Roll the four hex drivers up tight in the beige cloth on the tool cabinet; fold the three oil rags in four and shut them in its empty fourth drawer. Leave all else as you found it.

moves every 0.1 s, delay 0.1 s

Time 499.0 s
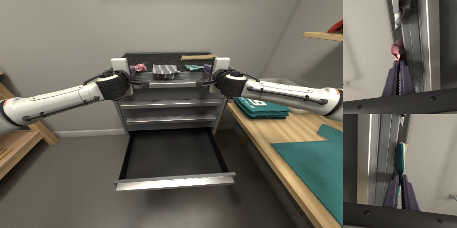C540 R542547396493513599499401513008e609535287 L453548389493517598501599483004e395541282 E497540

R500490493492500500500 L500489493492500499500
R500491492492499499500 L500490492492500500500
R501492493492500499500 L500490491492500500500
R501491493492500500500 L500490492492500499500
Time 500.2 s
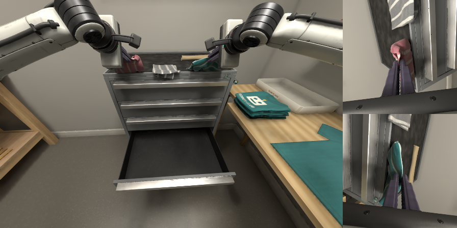C540 R543534386493550587497413550008e607516285 L453533378494552585503586449004e398522282 E497540

R502494489491500499500 L499491489491499499500
R501496488491500500500 L499494488491499500500
R501500485491500500500 L500498487491500500500
R502502483491500499500 L500500485492500499500
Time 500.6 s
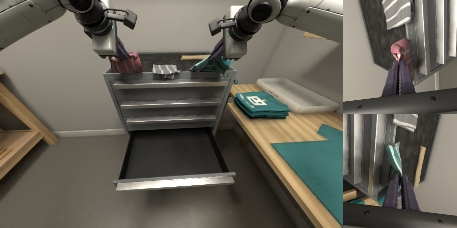C540 R544532381494561579496421561008e605513285 L453529373494563578504578437004e401518282 E497540

R502503480491500499500 L500502482492500499500
R502504478491500499500 L500504479491500500500
R503506480492500500500 L500505480490500500500
R503510483493500500500e503497496 L500507482491500499500
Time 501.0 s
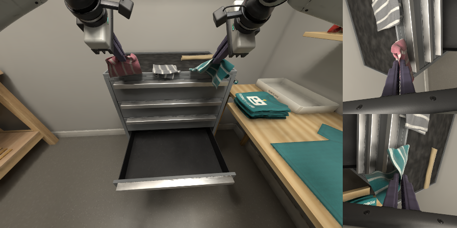C540 R544534373495570571495429570008e606512284 L453530366495571570505570429004e400517282 E497540

R503522486494500500500e505501496 L500515485493500499500
R502533488495500499500 L499524488496500500500
R501540492495500500500 L499534492497500500500e489513497
R501542495496500500497 L499540494497500500500
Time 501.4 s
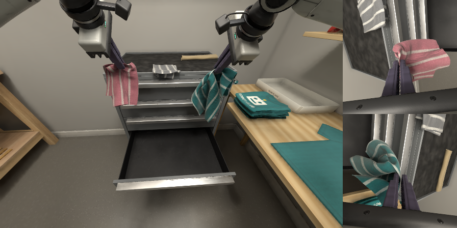C540 R546545366495577564494436577008e609514282 L453538358496578563505563422004e398519281 E497540

R500541497 L499541496497500500500
R500538500 L500538498
R501537501 L500536500
R500536501 L499536501
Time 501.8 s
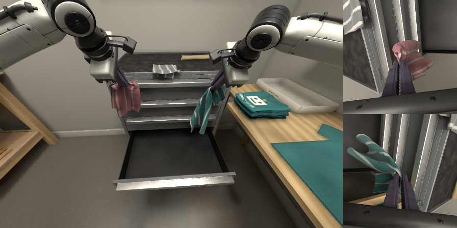C540 R546562365495579562494438578008e612522283 L453556357496580560505560421004e394528281 E497540

R500536501 L499536501
R500537501e502511501 L499535501
R501537502501500500500 L499535502
R501537502 L499536503501500500500e495513497
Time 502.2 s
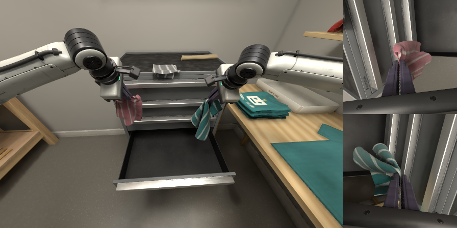C540 R546579366495578562494438578006e613528283 L453571358496580560505560420004e392535280 E497540

R501537502 L499536503e495513497
R500536503 L499535503
R500536503 L500535503
R501537503501500500500 L499536503
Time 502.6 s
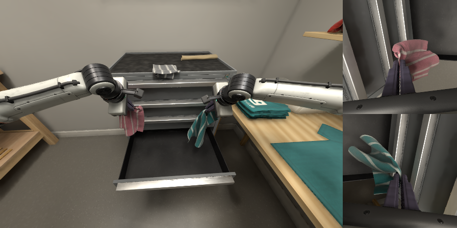C540 R546595367495578562494438578006e612535285 L452588359495579561505561421004e391542279 E497540

R501537503 L499535503501500500500
R500537504501500500500 L499535504
R500538506502500501500 L499536507501500500500
R500539508502500501500e493516505 L499537509502500500500
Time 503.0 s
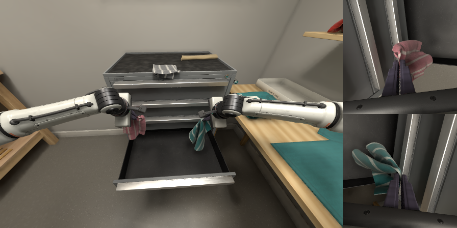C540 R546612369495577563494436577006e611543286 L452603361495579562505562422004e392550279 E497540

R500539509502500500500 L499538510
R500537510502500500500 L499537511502500500500
R500535509502500500500 L499534511e507515501
R500532509 L499532510502501500500e506511501
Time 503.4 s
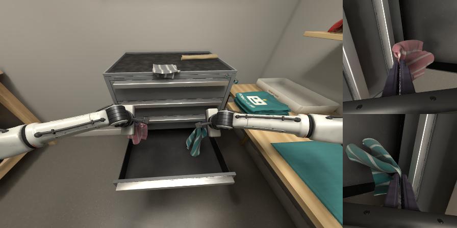C540 R546629373495575565495434575006e606551289 L451620365495577564505564423004e395558279 E497540

R499528507501500500500 L499528509
R500524506502500500500 L499524508502500499500
R500520505 L499520507
R499518505 L499518507501500500500
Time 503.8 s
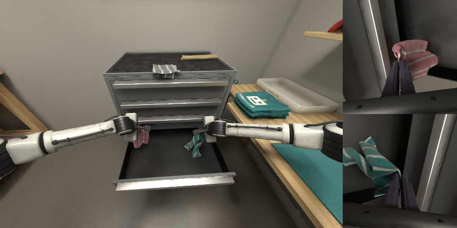C540 R546641376495574567494433574006e602558290 L451632369496575566505566425004e397563279 E497540

R499516505501500501500 L500516506
R500514504 L500513505501500500500
R500509503 L500508503
R500505502 L500504502
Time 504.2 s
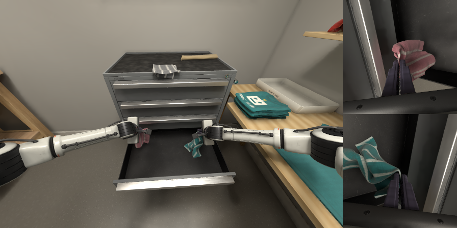C540 R546647378494573568495432573006e600561290 L450638372496575566505567426004e399566280 E497540

hold
R500500500
hold
hold
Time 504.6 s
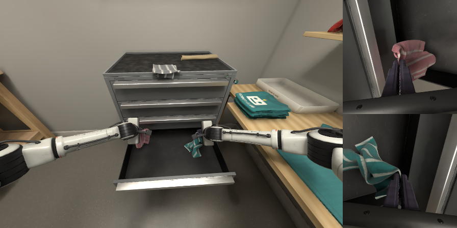C540 R546648378494573568495432573006e600562290 L450639372496574567505567426004e400566280 E497540

L500500500
hold
hold
hold
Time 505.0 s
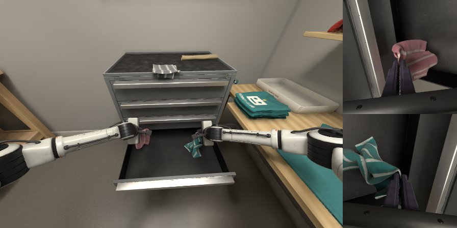C540 R546648378494573568495432573006e600562290 L450639372496575567505567426004e400566280 E497540

hold
hold
hold
hold
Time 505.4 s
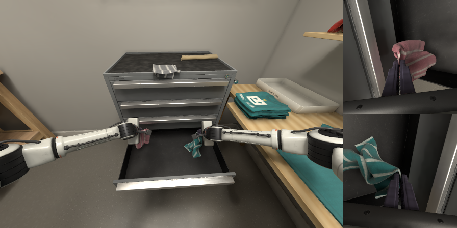C540 R546648378494573568495432573006e600562290 L450639372496575567505567426004e400566280 E497540

hold
L500502500
L501504500
L501507499
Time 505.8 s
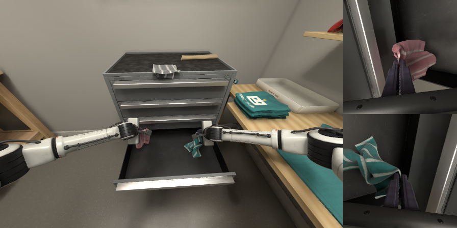C540 R546648378494573568495432573006e600562290 L450640372496575567505567426004e400566280 E497540

L501509499
L501509499499499501500
L501508498
L502508496499500500500
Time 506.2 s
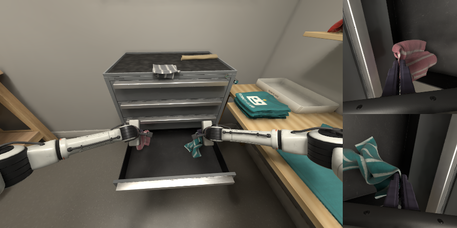C540 R546648378494573568495432573006e600562290 L451643372495575566505566425004e402568280 E497540

L501508493498500500500
L502507489497500500500
L502506486
L502506485498500500500
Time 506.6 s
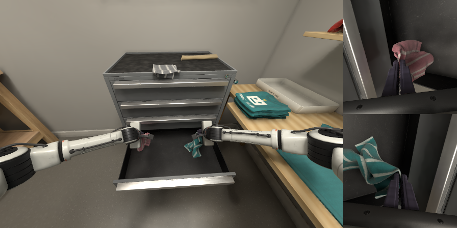C540 R546648378494573568495432573006e600562290 L452646368495577564505564423004e401569279 E497540

L502506484497500500500
L502507484496500500500
L502508485496500499500
L502508486496500499500
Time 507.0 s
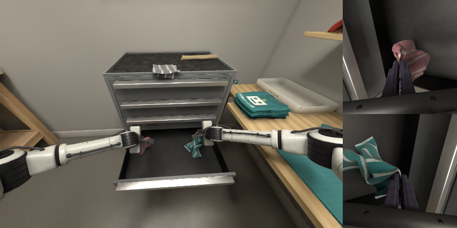C540 R546648378494573568495432573006e600562290 L453649362495579561506561421004e400570278 E497540

L501507487497500500500e498499499
L501507487497500500500e498498500
L501507487496500500500
L501508486496500500500
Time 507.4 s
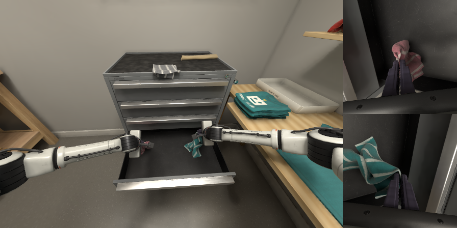C540 R546648378494573568495432573006e600562290 L453652355496582557506557418004e399570277 E497540

L501509486496500500500
L501509486496500500500
L500508487496500500500
L500506490
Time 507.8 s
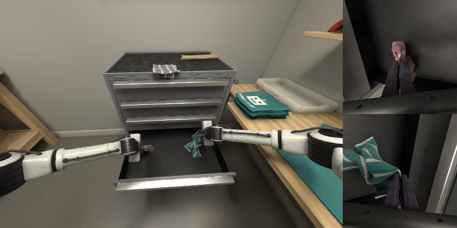C540 R546648378494573568495432573006e600562290 L454656349496586552506552415004e398571276 E497540

L501503494
L501501497499500500500
hold
L500500501
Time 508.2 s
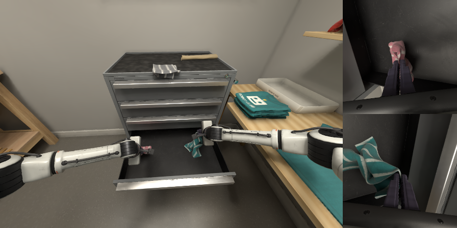C540 R546648378494573568495432573006e600562290 L454657347496586550506550414004e398572276 E497540

hold
hold
hold
L500501498
L500503496499500499500
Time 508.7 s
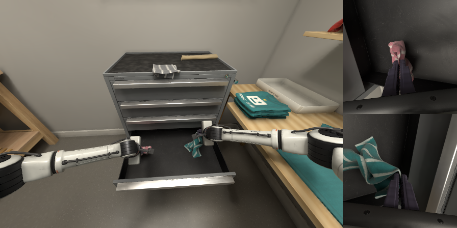C540 R546648378494573568495432573006e600562290 L454657347496587550506550414004e398572276 E497540

L500505492498500499500
L501507489497500500500
L501508488496500500500
L502508488496500499500
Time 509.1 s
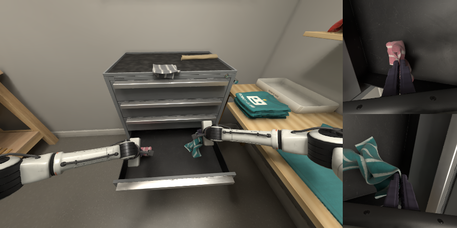C540 R546648378494573568495432573006e600562290 L454660343496588547506547412004e397573275 E497540

L501509488496500499500
L501510489497500500500
L501510489497500500500
L501509489497500499500
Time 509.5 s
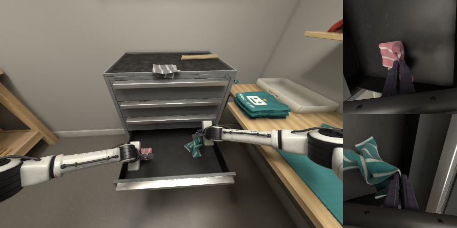C540 R546648378494573568495432573006e600562290 L455664338497590543507543410004e397574274 E497540

L501509490497500499500
L501510491497500500500
L501510491497500500500
L501511490497500500500
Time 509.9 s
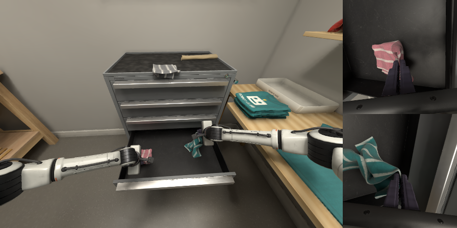C540 R546648378494573568495432573006e600562290 L455668334498592539507539408004e398576273 E497540

L501511490497501500500
L501511491497501500500
L501511492498500500500
L501511492498500500500
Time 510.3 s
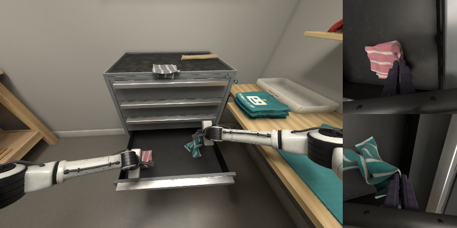C540 R546648378494573568495432573006e600562290 L456673330498594535506535406004e399578272 E497540

L500509494498500500500
L500505497
L500502499
hold
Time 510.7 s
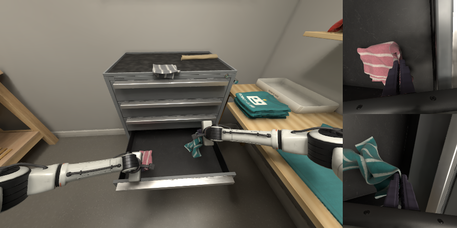C540 R546648378494573568495432573006e600562290 L456676328498594533507533406004e399579272 E497540

hold
R500498498 L500500499
R500495495 L500500499500500500510
R500491491499500499500 L500500498500500500505
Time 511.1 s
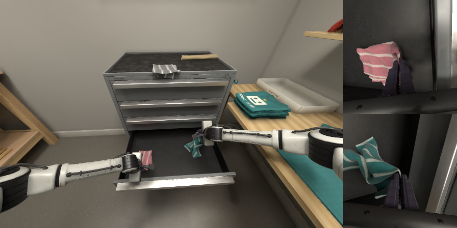C540 R546647377494573568495432573006e600561290 L456676327498594533507533406004e399579272 E497540

R500488488 L500500498499500500510
R500486486498500500500 L500501498
R500485486498500500500e508487498 L500500498500499500516
R500485487498500500500 L500500497
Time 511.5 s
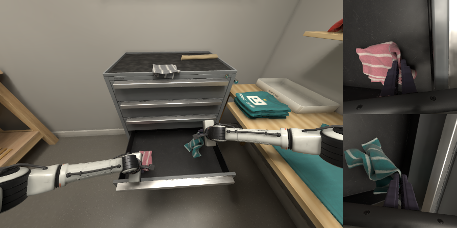C540 R546642372495575566495434575006e604558288 L456677327498595532507532406007e399579272 E497540

R501486488498500499500 L500501497500500500513
R500486488498500499500
R500484489498501500500 L500500499
R499484490498500500500
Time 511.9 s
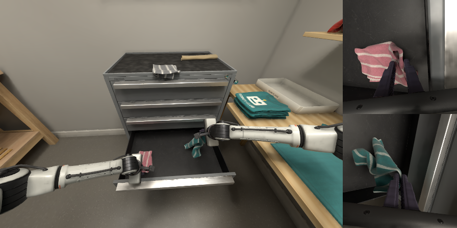C540 R546635366496577564495436577006e608553287 L456677325498595532507532406022e399579271 E497540

R499485490498500500500
R500484491498500500500 L500500499
R499484491498500499500 L500499498
R499483492498500499500 L500497496
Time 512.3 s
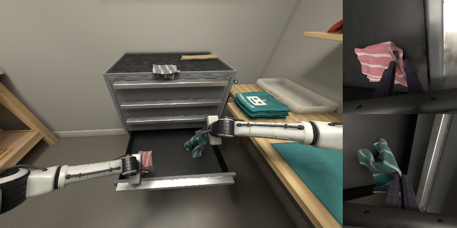C540 R546628362496579562494438578006e610549286 L456677325498595532507532406022e399579271 E497540

R499483492498500500500 L500494495
R499483493498500500500 L500491496
R499483492498500500500 L501489497500500500503e496493502
R499482492 L500486497
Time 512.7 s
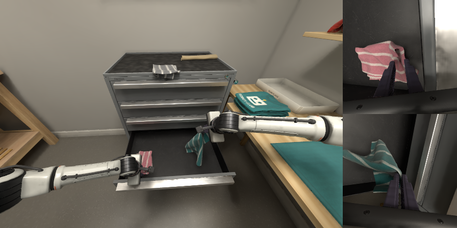C540 R545620358496580559494441580006e612545285 L456673323498595532507533406022e397578271 E497540

R500483493498500500500 L500483497501500500504
R499482494e502488499 L500480498
R499482494498501500500 L500478499501500501507
R499482493498501500500 L500476501502500501500
